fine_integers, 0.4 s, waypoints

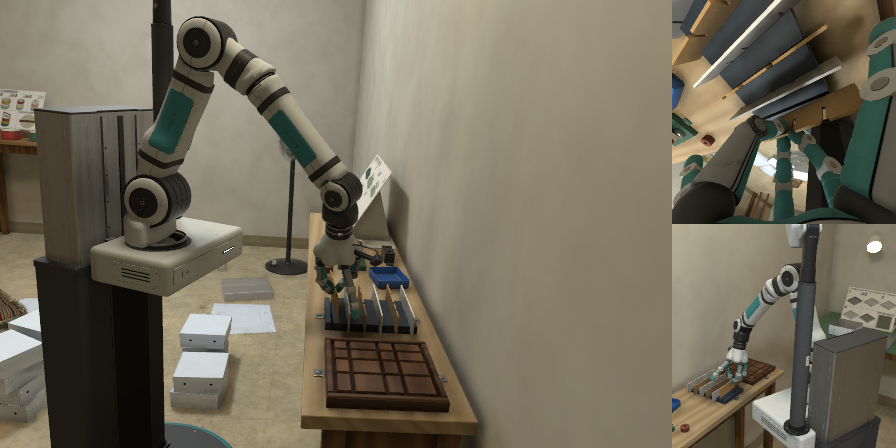R 458 116 82, -8 26 -96, -91 -42 -4, 2, tips 0 -7 146, 112 -36 129, 6 8 145, -6 8 145, -112 -36 129. Base. Camera 798 -960 551, -30 92 -27, 94 33 7
45823,11606,8249,-24848,15883,3114,227,0,-679,14558,11185,-3610,12929,643,810,14529,-636,807,14527,-11183,-3609,12931,0,0,0

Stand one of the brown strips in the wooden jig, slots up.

48640,8435,12248,-27533,8732,363,0,0,-17,14189,11208,-3612,12909,175,322,14145,-172,317,14142,-11208,-3612,12909,2,-1,1
